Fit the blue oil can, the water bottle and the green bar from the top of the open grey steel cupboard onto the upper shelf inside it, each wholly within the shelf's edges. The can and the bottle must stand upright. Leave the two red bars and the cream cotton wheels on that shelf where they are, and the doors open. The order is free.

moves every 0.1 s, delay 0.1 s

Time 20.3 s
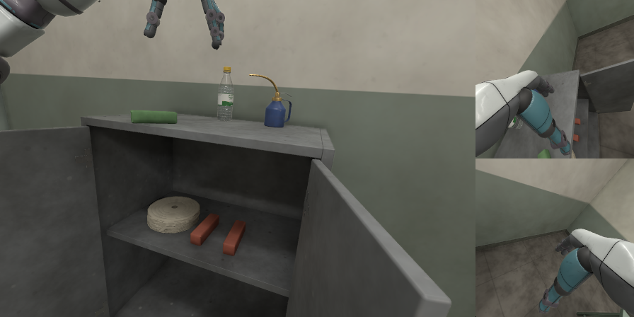C515 R596445253499600500597501525119t521486652i530630654m506630655e560430139 L472467382500600500403499475119t521514652i530370654m506370654e367490362

hold
L502502503499497499500t500497501i500503501m500504500
L506504509496493498500t500496501i500505501m500505500
L509507514493489498500t500496501m500505500
L512510517492487497500t500496501i500505500m500505500
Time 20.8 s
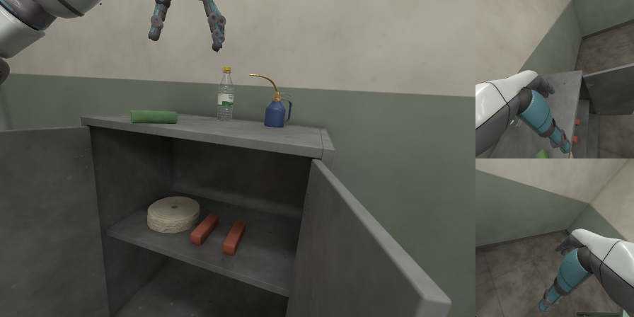C515 R596445253499600500597501525119t521486652i530630654m506630655e560430139 L475469385502600494406500467114t522510653i530375655m506374654e367489362

L513512518492485496500t500495501i500502500m500501500
L512512517492484495500t500487502i500506501m500503500
L511512517492484495500t500499500i501500500m500501500
L511512517493483494500t500496501i500505501m500504500
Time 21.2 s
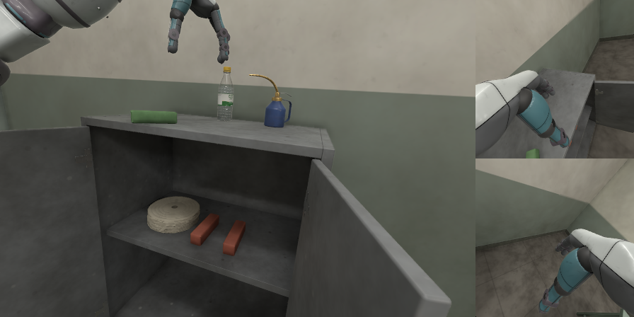C515 R596445253499600500597501525119t521486652i530630654m506630655e560430139 L480473391509598484414500449102t522501655i530380655m506377654e367490362

L511513517493483494500t500505498i500498499m500501500
L510513516493484494500t500503499
L510513516494484493500m500499500
L510512517495483493500e493505495
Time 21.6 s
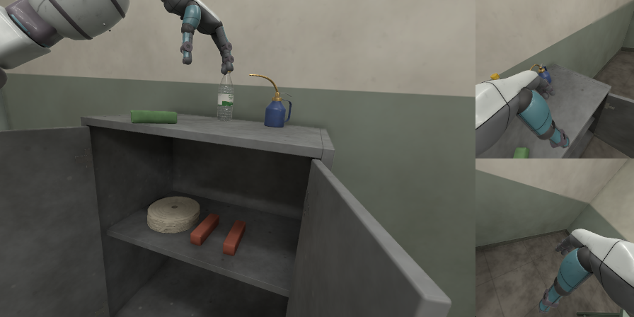C515 R596445253499600500597501525119t521486652i530630654m506630655e560430139 L485478398522595477429499430105t522505653i530379655m506379654e366492361

L510512517495483493500
L510512518496483493500
L512513519496483492500
L513513520496483492500
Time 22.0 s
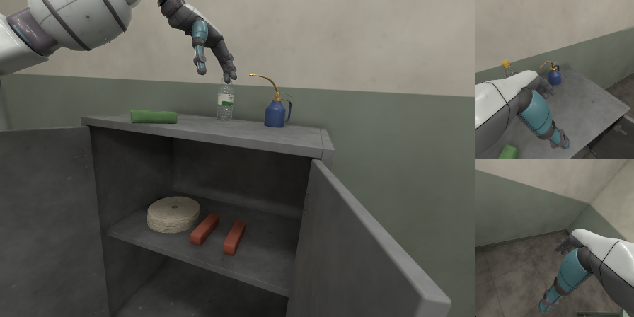C515 R596445253499600500597501525119t521486652i530630654m506630655e560430139 L490483405537590477449499414107t521506653i530378654m506379654e365494359

R500500500 L515513521497484491500
L516513521497484491500
L517514521498483490500
L518513521498483490500
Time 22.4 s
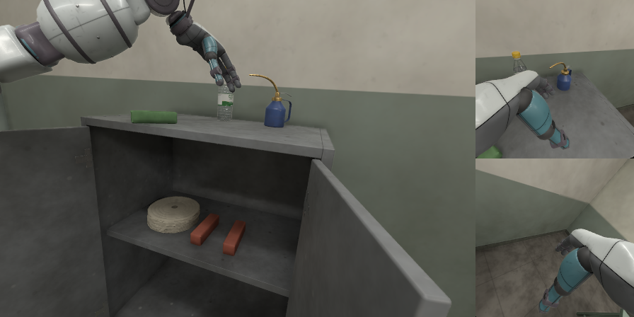C515 R596445253499600500597501525119t521486652i530630654m506630655e560430139 L497489414552583483470499405107t521506653i530378654m506379654e365497359

L517513521499484490500
L517511521499484490500
L516510520500484489500
L516509519501484489500
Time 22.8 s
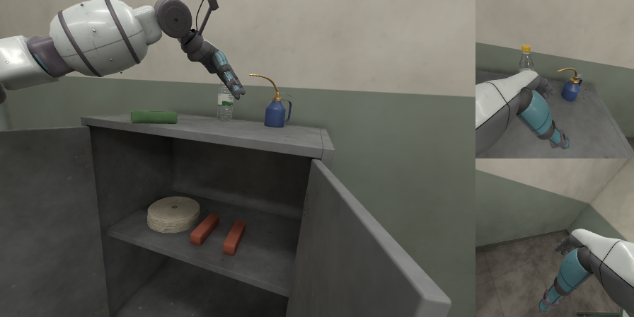C515 R596445253499600500597501525119t521486652i530630654m506630655e560430139 L505494424567574495494499400107t521506653i530378654m506379654e368498359

L514508519501485488500e507503502
L513506519501485488500
L512504518502485488500
L513504517503485488500
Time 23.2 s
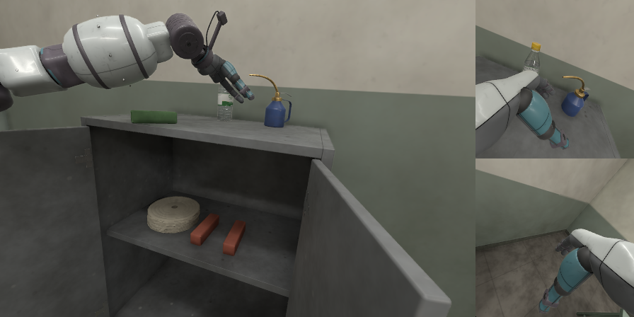C515 R596445253499600500597501525119t521486652i530630654m506630655e559430139 L511496433578562512516499401107t521506653i530378654m506379654e371500360

L515505518504485489500
L516507518504486490500
L516508516503488491500
L515508513503490493500e517495508
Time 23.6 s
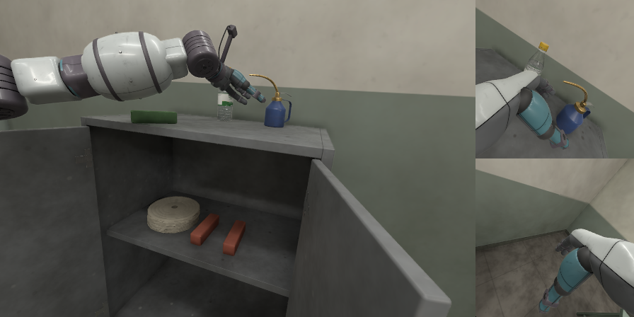C515 R596445253499600500597501525119t521486652i530630654m506630655e560430139 L518498441582549531535500406107t521506653i530378654m506379654e377502362

L510505509502494496500
hold
L500500501
L500500500
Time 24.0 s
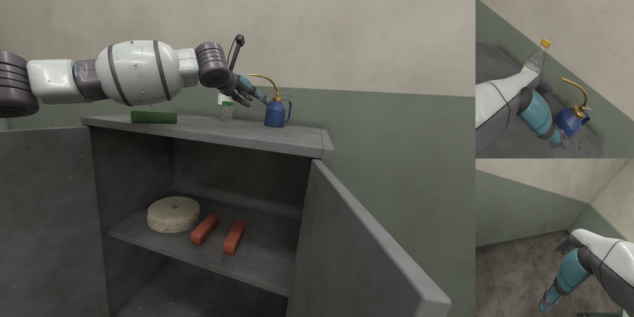C515 R596445253499600500597501525119t521486652i530630654m506630655e560430139 L521500444582544538542500409107t521506653i530378654m506379654e382501365

Li500502500
L506503502t500496500i500505500m500504500
L513507505t500495500i500506500m500505500
L521512509m500505500
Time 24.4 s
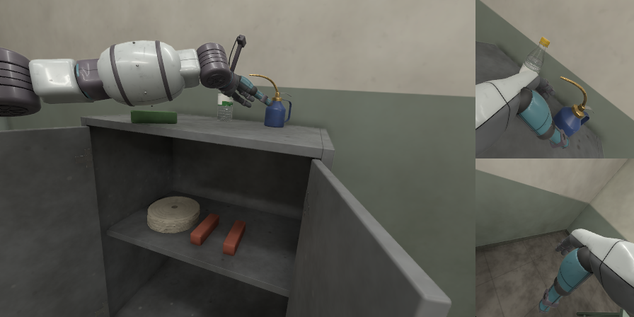C515 R596445253499600500597501525119t521486652i530630654m506630655e560430139 L523501445582544538542500409102t522504653i530382654m506381654e383500365

L526515511t499500500m500501500e520478513
L527515512t500494501i500505501m500502500e522473514
L526514511t500499500i500501500e522471513
L521511510t500498500i500502500m500501500e522483509
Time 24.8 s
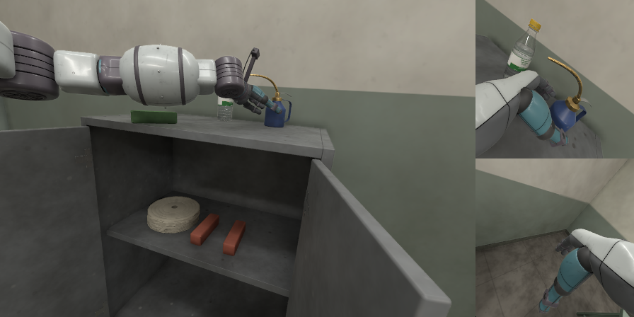C515 R596445253499600500597501525119t521486652i530630654m506630655e560430139 L534507450582544538542500409093t521499654i530387655m506384654e391492370

L516508509t500494500i500504500m500503500e518502503
L510506505t500501500i500498500m500501500e513510500
L505503502t500501499i500497500e507506500
L501501500500499500500m500499500e502501500
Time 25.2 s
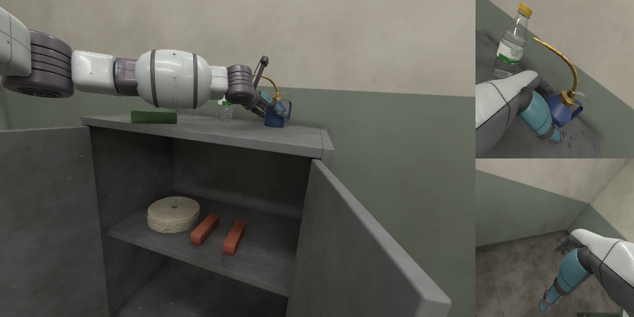C515 R596445253499600500597501525119t521486652i530630654m506630655e560430139 L540510453582544537542500409090t521497654i530387655m506386654e398490372

hold
L500499499500500500500
L500500500t500498500m500501500
Lt500494500i500504500m500504500
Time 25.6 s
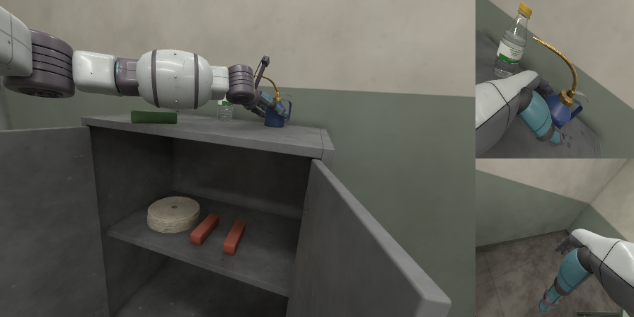C515 R596445253499600500597501525119t521486652i530630654m506630655e560430139 L540510453582544538542500409093t521498653i530385655m506386654e399490372

Lt500491500i500507500m500507500
Lt500489500i500510500m500510500
Lt500489500i500510500m500511500
Lt500495501i500511500m500511500
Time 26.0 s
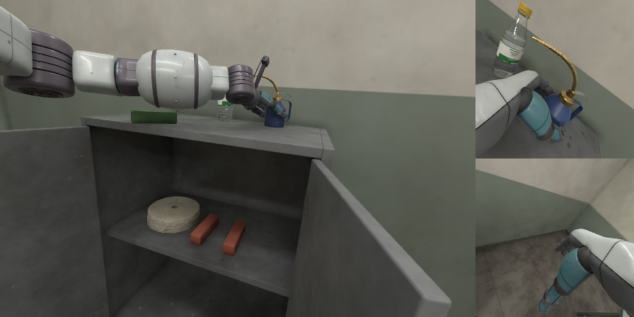C515 R596445253499600500597501525119t521486652i530630654m506630655e560430139 L540510453582544538542500409075t521489653i530394655m506394654e399490372

Lt500493500i500503500m500501500
Lt501478499i500509500m500503499
Lt502464495i500516498m500506498
Lt502465495i499520498m500510498
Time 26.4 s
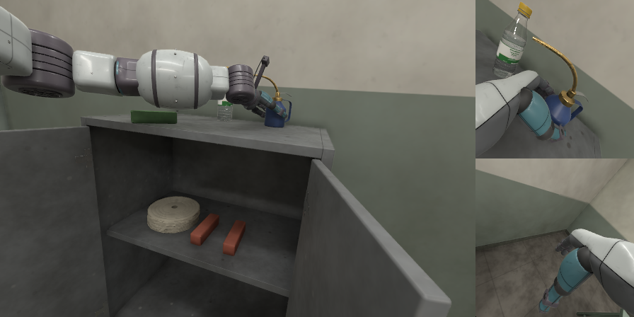C515 R596445253499600500597501525119t521486652i530630654m506630655e560430139 L540510453582544538542500409073t522488653i530396655m506394655e399490372

Lt502465494i499522497m500513498
hold
hold
L499499499
L497490494500502500500
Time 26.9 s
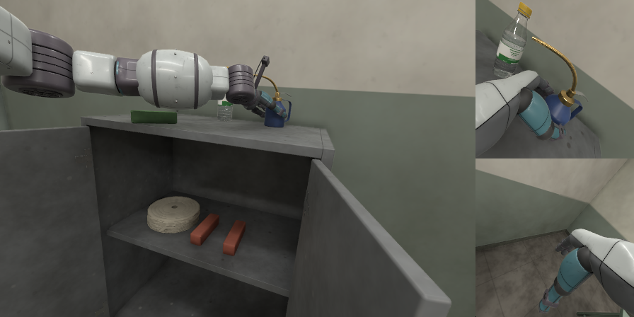C515 R596445253499600500597501525119t521486652i530630654m506630655e560430139 L540510453581544538542500409071t522487653i530396654m506395654e399490372

L496481488500505500500
L495478480500508500500e481501496
L492483474500510500500e478526489
L487488465500513500500e473545481
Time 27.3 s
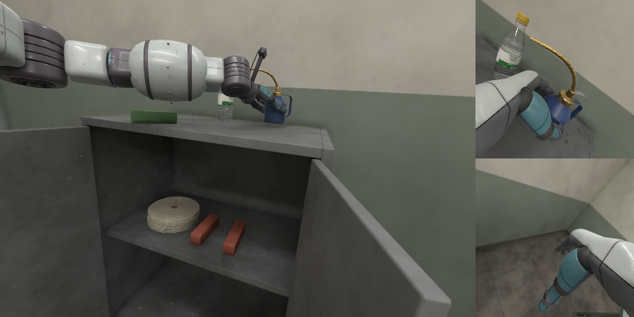C515 R596445253499600500597501525119t521486652i530630654m506630655e560430139 L539504448584544532536500407071t521487653i529396654m505395654e394486372

L483489457500517500500
L479491451500519500500
L479491449500519499500
L479494448500519499500e462515478
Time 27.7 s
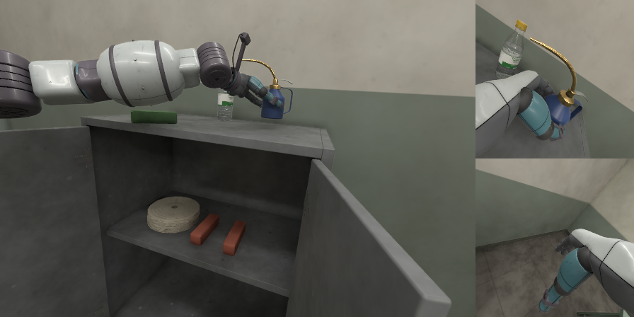C515 R596445253499600500597501525119t521486652i530630654m506630655e560430139 L532500430588545513515500401071t521487653i529396654m505395654e381502364

L479497448500519499500e462508479
L478499449500518500500e462503480
L477500450500517500500e463500480
L476500450500516500500e464498479
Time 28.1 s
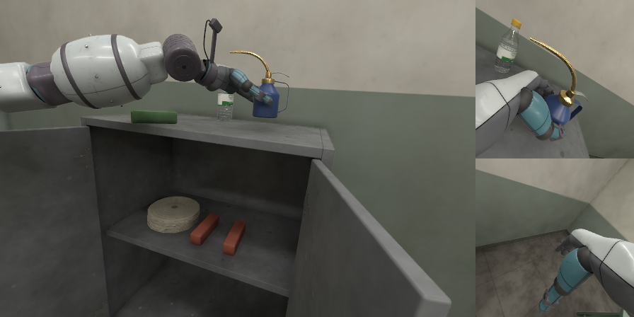C515 R596445253499600500597501525119t521486652i530630654m506630655e560430139 L523499407589544490489500401071t521487653i529396654m505395654e365507355

L474501450500515500500e464497477
L471503451499514500500e464497475
L469505452499512500500e463497472
L467508454499510500500e462499468
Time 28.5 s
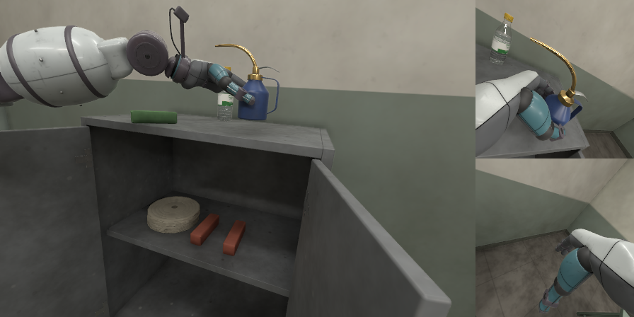C515 R596445253499600500597501525119t521486652i530630654m506630655e560430139 L511499385585544473469500405071t521487653i529396654m505395654e350507345

L466511456499508499500e463500464
L464518459499506500500
L465524462
L469534467499501500500
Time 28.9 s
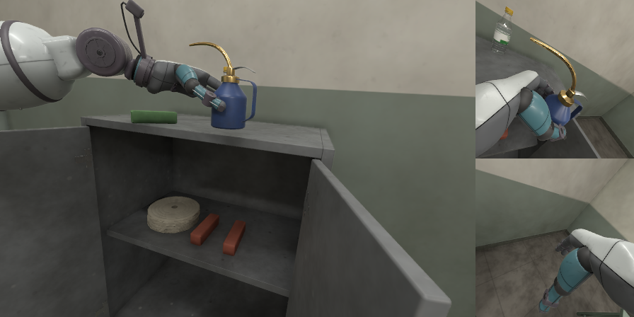C515 R596445253499600500597501525119t521486652i530630654m506630655e560430139 L496503367582544464459500409071t521487653i529396654m505395654e334507329

L474544473499498500500
L483552483499496500500
L491556492500495500500
L500557501500494500500
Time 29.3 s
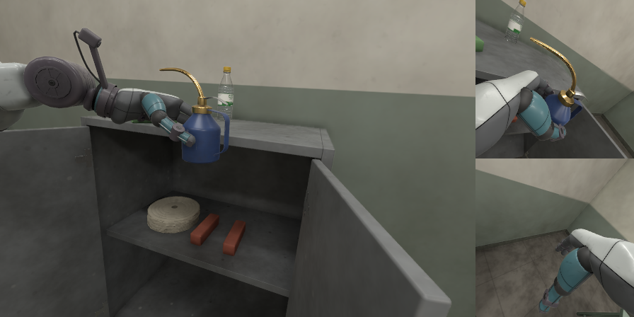C515 R596445253499600500597501525119t521486652i530630654m506630655e560430139 L485520355583544466462500407071t521487653i529396654m505395654e325516308

L507556507499493500500e517539477
L514553514499491501500e526545481
L518550520500490501500e536553478
L523545524500489501500
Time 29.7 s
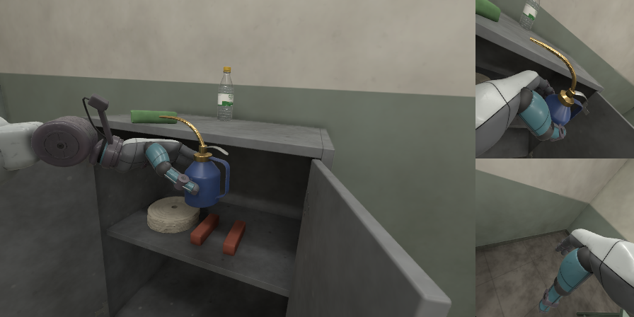C515 R596445253499600500597501525119t521486652i530630654m506630655e560430139 L488544358587543475472500404071t521487653i529396654m505395654e331533297

L525542527500489501500
L528538529500489500500
L529536532500488500500
L530532534500487501500
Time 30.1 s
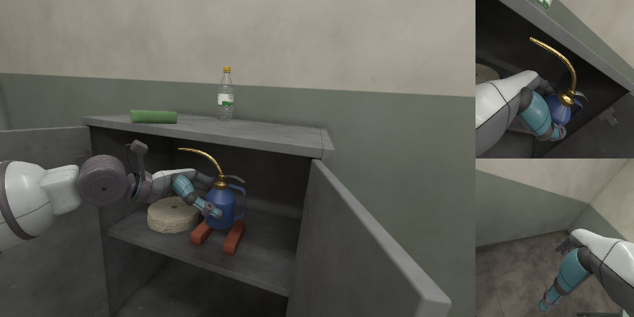C515 R596445253499600500597501525119t521486652i530630654m506630655e560430139 L499563370589543488487500401071t521487653i529396654m505395654e352556288

L531530534500487501500
L532528535500487500500
L532527537501487500500
L533526538501487501500
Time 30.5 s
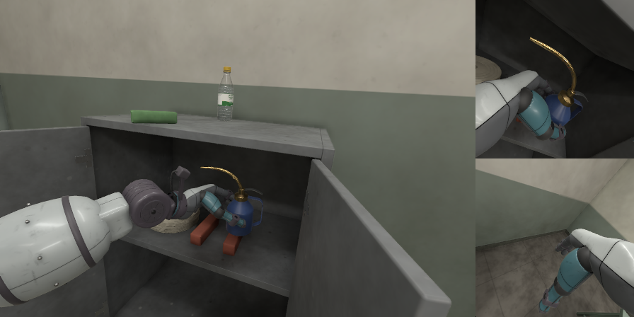C515 R596445253499600500597501525119t521486652i530630654m506630655e560430139 L514578387590543506507499400071t521487653i529396654m505395654e388575280

L533526538500486501500
L533525538500486500500e582510490
L533524538500487500500
L533524538500487500500
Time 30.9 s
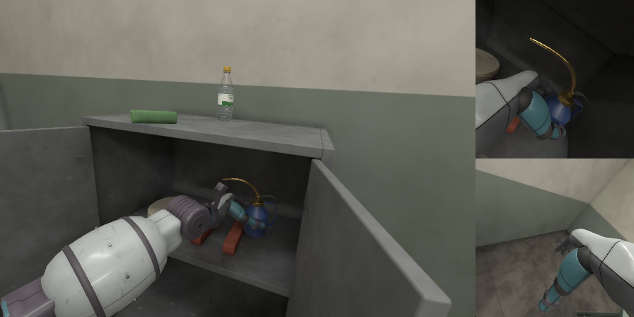C515 R596445253499600500597501525119t521486652i530630654m506630655e560430139 L526588402588544520522500402071t521487653i529396654m505395654e413579277

L533524539500487501500
L533525538500487501500
L531525538500487500500e587476506
L529525534500488500500e578471511
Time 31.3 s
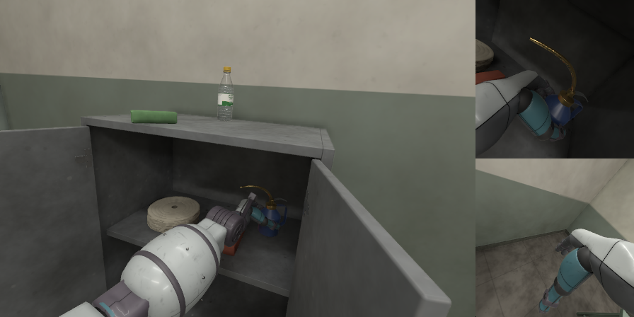C515 R596445253499600500597501525119t521486652i530630654m506630655e560430139 L541598419583544534538500408071t521487653i529396654m505395654e447575278

L525523532500489501500e570467517
L520521525500492501500
L514519519499494500500
L508513511
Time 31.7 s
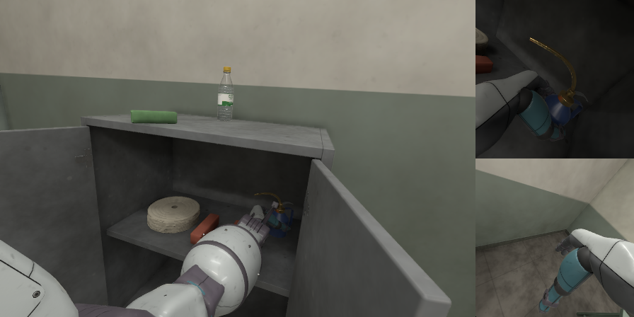C515 R596445253499600500597501525119t521486652i530630654m506630655e560430139 L552609433578543545550501413071t521487653i529396654m505395654e475563285

L503505504
hold
hold
hold
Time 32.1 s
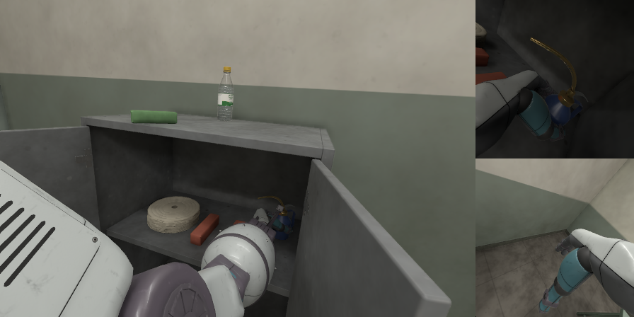C515 R596445253499600500597501525119t521486652i530630654m506630655e560430139 L554612436577544547552500415071t521487653i529396654m505395654e484556288

hold
hold
L498499501
hold
hold
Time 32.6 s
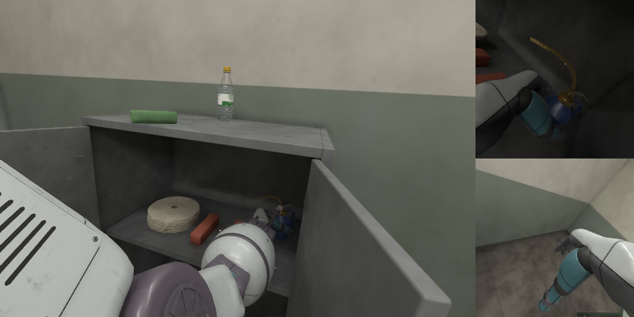C515 R596445253499600500597501525119t521486652i530630654m506630655e560430139 L554612436576544547553500415071t521487653i529396654m505395654e484556288

hold
L499501500
L500503499
L500505499
L500500500
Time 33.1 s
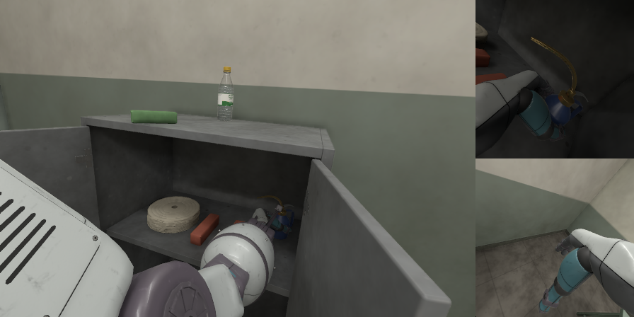C515 R596445253499600500597501525119t521486652i530630654m506630655e560430139 L553613436576544548553500415071t521487653i530396654m506395654e485556288

Lt501465494
hold
hold
hold
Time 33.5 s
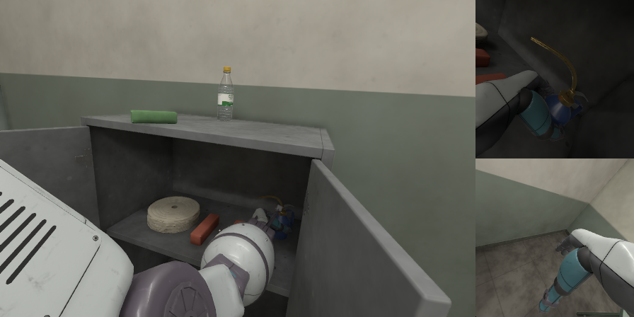C515 R596445253499600500597501525119t521486652i530630654m506630655e560430139 L553613436576544548553500415071t521487653i530396654m506395654e484556288

hold
L500500499t501472496i500517499m501510499
L499500499t500489499i500507500m500504500
Lt500501500i500499500m499500500
L499499500m500499500
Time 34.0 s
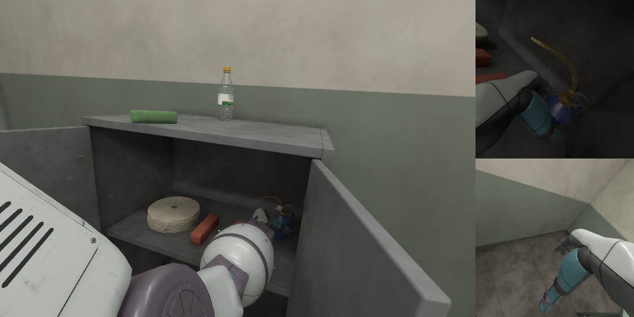C515 R596445253499600500597501525119t521486652i530630654m506630655e560430139 L553613436576544547553500415073t521488653i530395655m506394654e484556288

L499499499i500499500
L498499499t500499500i500499500m500499500
Lt500501500i500498500m500497500
L499499500t501507500i500494500m500493500
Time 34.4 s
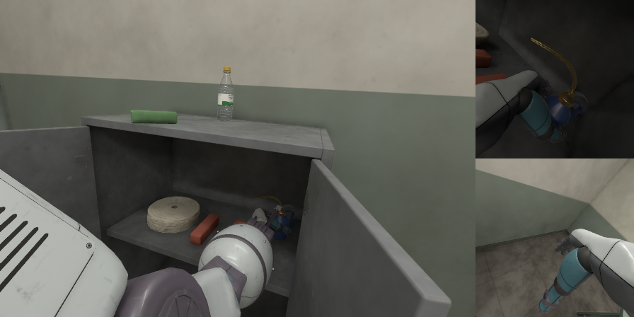C515 R596445253499600500597501525119t521486652i530630654m506630655e560430139 L552612436576544547553500415077t521490653i530393654m506393654e483557287

L499499499t501511500i500491500m500491500
L497499498t501507500i500494500m500494500
L492498495i500498500m500499500
L485495491500501501500t500499500
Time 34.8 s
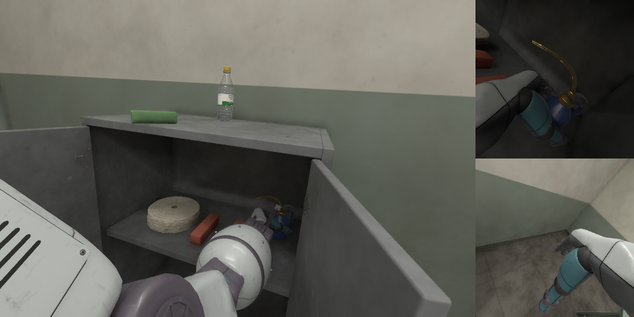C515 R596445253499600500597501525119t521486652i530630654m506630655e560430139 L552612435576544547553500415094t521499653i530385655m506384654e482558287

L474487485500503502500m500502500
L466480479499504502500
L461475475499506502500
L460472474499507502500
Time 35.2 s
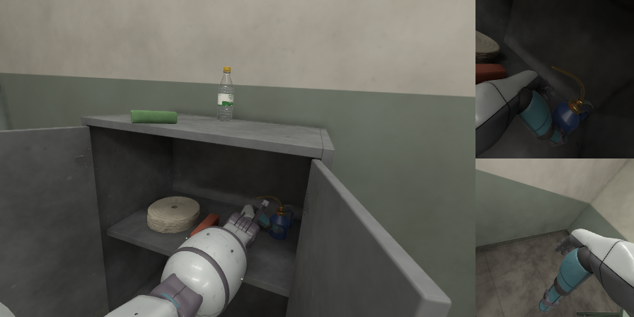C515 R596445253499600500597501525119t521486652i530630654m506630655e560430139 L540606428577547544550500413092t521498653i530386655m506386654e464569280

L459470474499508502500
L459469474499508502500
L458468475499508503500
L458468476499508503500e428503503
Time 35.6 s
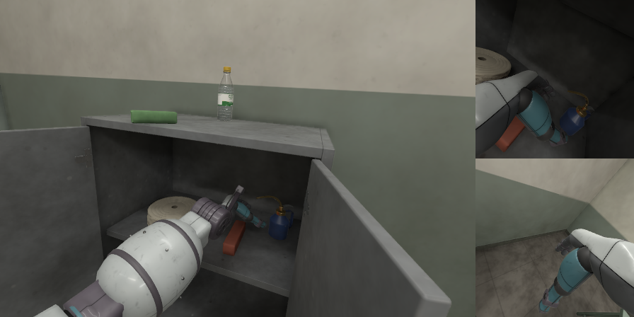C515 R596445253499600500597501525119t521486652i530630654m506630655e560430139 L521592414579551534540500408092t521498653i530386655m506386654e427579275

L458468477499508503500e429499506
L457468477499508503500e431495506
L457469477499508503500e432491505
L456469477499507503500e434487506
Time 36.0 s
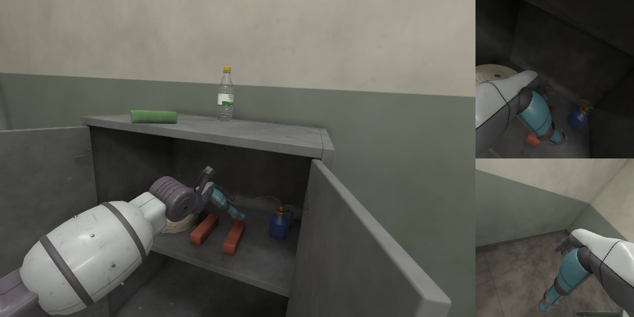C515 R596445253499600500597501525119t521486652i530630654m506630655e560430139 L505580404579555526531500405092t521498653i530386655m506386654e406579276

L455470478499507503500
L454470478499507503500
L454471479499507503500
L452472480499506503500
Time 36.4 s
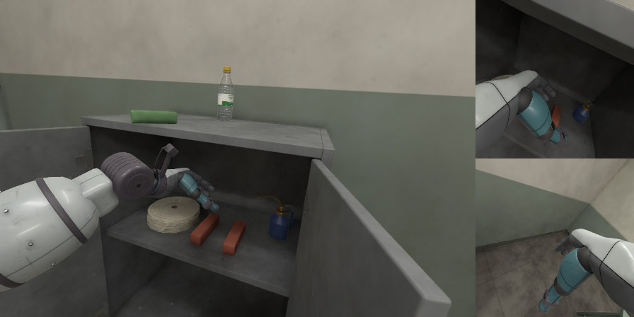C515 R596445253499600500597501525119t521486652i530630654m506630655e560430139 L487568394579559518522500402092t521498653i530386655m506386654e379573276

L451474481499505503500
L450476482500504503500e440466493
L449476484500504503500e441463490
L448476485500503502500e445461486
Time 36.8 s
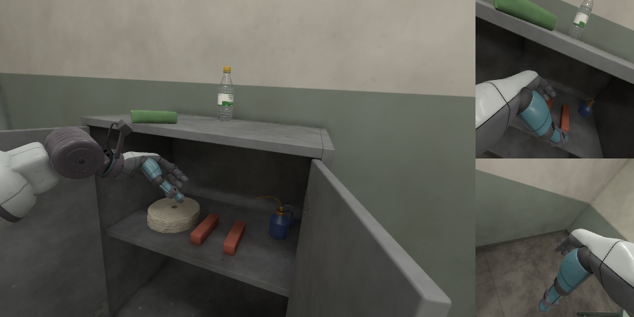C515 R596445253499600500597501525119t521486652i530630654m506630655e560430139 L466558385577563512516500401092t521498653i530386655m506386654e355561274

L448475488500502501500
L448474490
L450471492
L453467494
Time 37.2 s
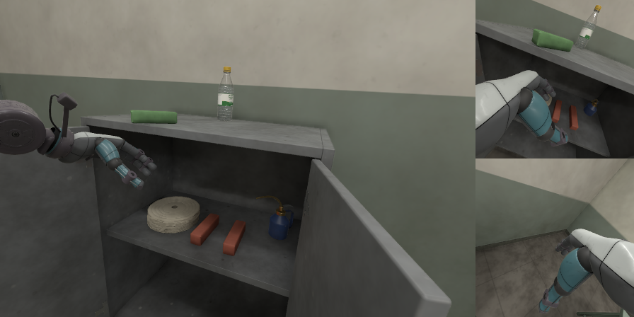C515 R596445253499600500597501525119t521486652i530630654m506630655e560430139 L444548379576564510514500401092t521498653i530386655m506386654e333544266

L457462498500499500500
L460459501
L465456507500497500500
L471453512500496500500
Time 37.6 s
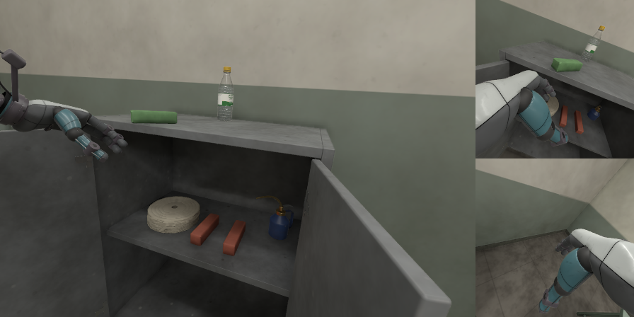C515 R596445253499600500597501525119t521486652i530630654m506630655e560430139 L426531379575565511515500401092t521498653i530386655m506386654e318527260

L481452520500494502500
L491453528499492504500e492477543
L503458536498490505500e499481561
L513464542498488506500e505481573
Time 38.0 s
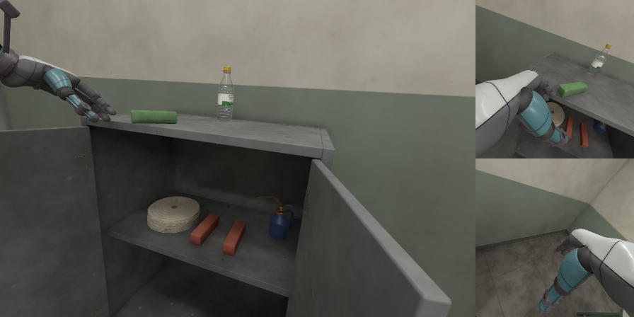C515 R596445253499600500597501525119t521486652i530630654m506630655e560430139 L419510390570568519526499404092t521498653i530386655m506386654e312513277

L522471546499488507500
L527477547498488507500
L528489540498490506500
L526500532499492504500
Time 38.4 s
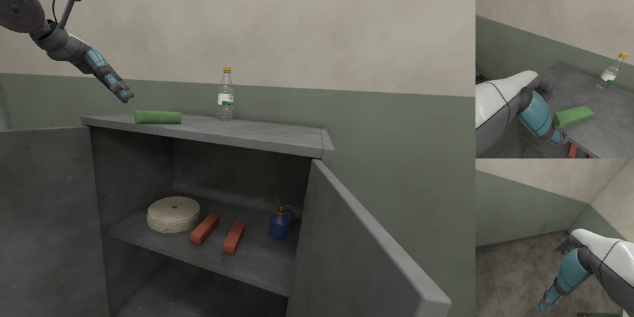C515 R596445253499600500597501525119t521486652i530630654m506630655e560430139 L428501409560575526541499409092t521498653i530386655m506386654e319504309

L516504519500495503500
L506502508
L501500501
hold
